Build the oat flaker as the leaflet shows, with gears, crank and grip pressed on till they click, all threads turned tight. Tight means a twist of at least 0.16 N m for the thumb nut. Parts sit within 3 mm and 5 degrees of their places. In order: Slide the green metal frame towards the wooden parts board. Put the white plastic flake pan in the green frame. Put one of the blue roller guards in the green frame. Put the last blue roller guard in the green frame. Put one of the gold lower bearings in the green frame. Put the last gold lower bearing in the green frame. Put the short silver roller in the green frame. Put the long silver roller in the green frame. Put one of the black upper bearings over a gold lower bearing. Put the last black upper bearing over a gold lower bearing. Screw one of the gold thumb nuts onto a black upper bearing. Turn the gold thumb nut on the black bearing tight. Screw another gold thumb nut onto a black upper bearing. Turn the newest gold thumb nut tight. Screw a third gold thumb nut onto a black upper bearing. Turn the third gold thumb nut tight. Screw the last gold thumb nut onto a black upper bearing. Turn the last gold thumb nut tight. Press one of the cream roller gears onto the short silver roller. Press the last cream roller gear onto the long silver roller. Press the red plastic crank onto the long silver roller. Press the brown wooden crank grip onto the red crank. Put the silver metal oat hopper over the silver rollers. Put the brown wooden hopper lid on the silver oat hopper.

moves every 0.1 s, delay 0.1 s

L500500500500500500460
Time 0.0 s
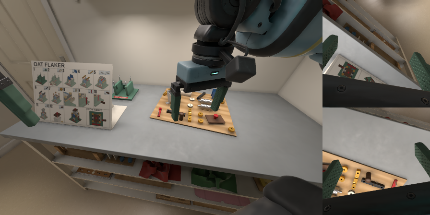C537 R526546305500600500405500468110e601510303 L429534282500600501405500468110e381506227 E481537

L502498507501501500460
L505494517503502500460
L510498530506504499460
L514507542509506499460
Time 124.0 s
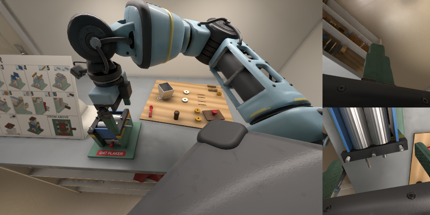C544 R474564308500600500505500600110e543520340 L394536216500600500411500455000e392518147 E458544

R547498520500505500460
R552508522500506500460
R551512523500506500460
R551514523500506500460
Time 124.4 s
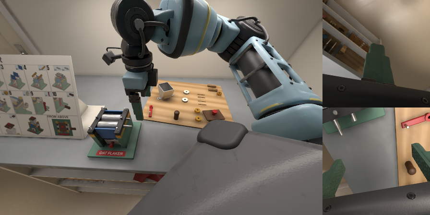C544 R493561316500600500512500599095e564521341 L394536216500600500411500455000e392518147 E458544

R552515523500507499460
R551515522500507499500e558517486
R551515522500506500500
R552514522500506500500
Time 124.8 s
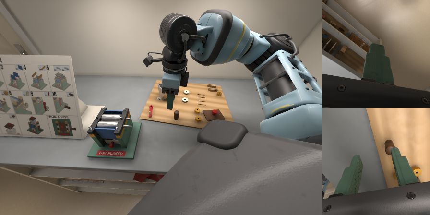C544 R515567326499600500522500598040e590529338 L394536216500600500411500455000e392518147 E458544

R551514522500506499500
R547515521500505499500
R540515518500504499500
R529512513
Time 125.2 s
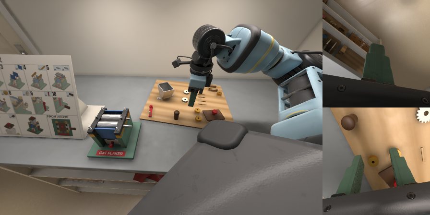C544 R537574335499600500530500595040e612538326 L394536216500600500411500455000e392517147 E458544

R519509508500502500500
R510505504
hold
hold
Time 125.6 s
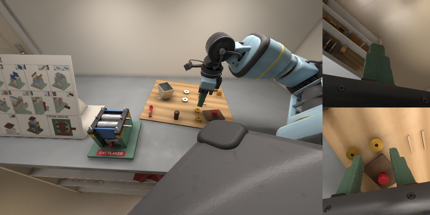C544 R546578339499600500533501594040e619542320 L394536216500600500411500455000e392517147 E458544

R499500500
hold
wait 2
R499500500
hold
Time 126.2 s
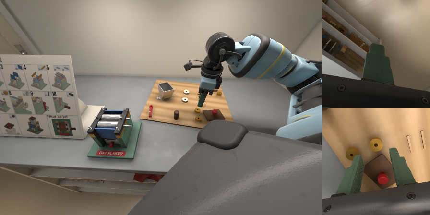C544 R546578339499600500533500594040e619541320 L394536216500600500411500455000e392517147 E458544

hold
hold
R500509500
R500519499
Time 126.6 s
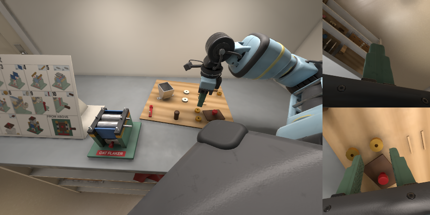C544 R546578339499600500533500594040e619541320 L394536216500600500411500455000e392517147 E458544

R500525499
R500526500
R500521500
R500514500
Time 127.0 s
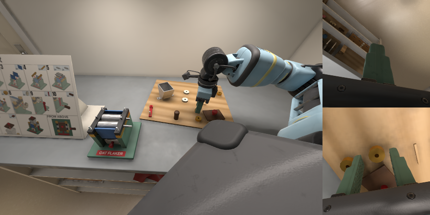C544 R546589339499600500533501594040e620543319 L394536216500600500411500455000e392517147 E458544

R500507500
R500502500
hold
R500500500500500500460
hold
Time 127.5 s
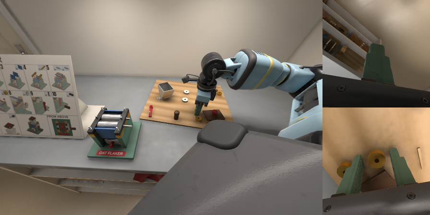C544 R546592339499600500533501594040e620543318 L394536216500600500411500455000e392517147 E458544

hold
hold
hold
hold
R497490499500498500500
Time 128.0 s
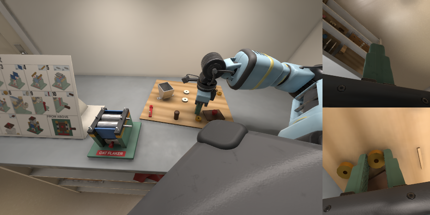C544 R546592339499600500533501594024e620543318 L394536216500600500411500455000e392517147 E458544

R493479498500494500500
R481472496500483500500
R468469494500470500500
R457473491500460500500e462482529 Le500500499
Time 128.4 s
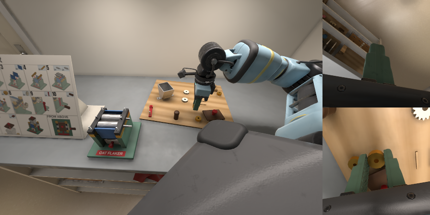C544 R540582338499600500515500599024e617541322 L394536216500600500411500455000e392517147 E458544

R451480489500454500500
R450484489500451500500
R453487488500451500500
R455487489500451501500e455487517
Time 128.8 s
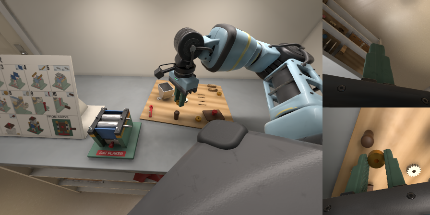C544 R519574333500600500447500585024e598534335 L394536216500600500411500455000e392518147 E458544

R457487490500451501500e456487513
R457487490500451500500e456489511
R457488490500450500500e456490508
R457488491500450501500
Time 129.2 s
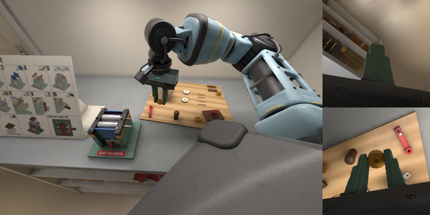C544 R500568329500600500403500526024e577529342 L394536216500600500411500455000e392518147 E458544

R457488491500450501500
R457487490501451500500
R456487489501450500500e451493496
R453486489500450500500e451491492
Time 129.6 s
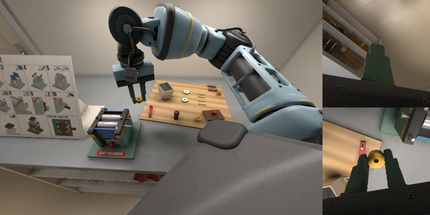C544 R481562325500600500412500452024e556526343 L394536216500600500411500455000e392518147 E458544

R450487489500451500500e451485487
R451492489500456500500e455488485
R455497489501463501500e457493484
R465504492501473501500
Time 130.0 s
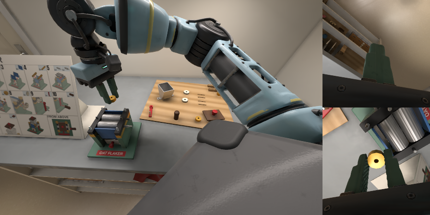C544 R460558320501600500464500407024e535521338 L394536216500600500411500455000e392518147 E458544

R478506496500484501500
R490505498500492500500
R497502499500498500500
hold
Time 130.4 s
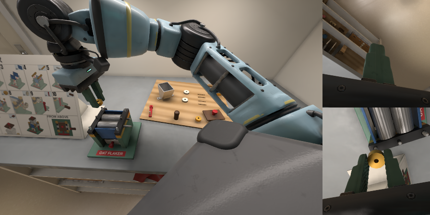C544 R451560318500600500485500401024e525521334 L394536216500600500411500455000e392517147 E458544

hold
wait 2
R501506501
R501512501
R501514501
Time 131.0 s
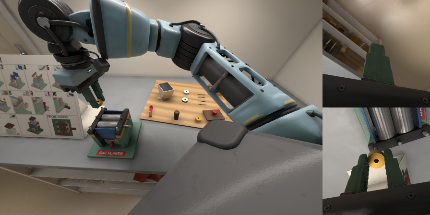C544 R451561318500600500484500401024e525522334 L394536216500600500411500455000e392518147 E458544

R501511500500504500500
R500506500500523500500
R500501500501544500500
R500501501501554500500e502493499
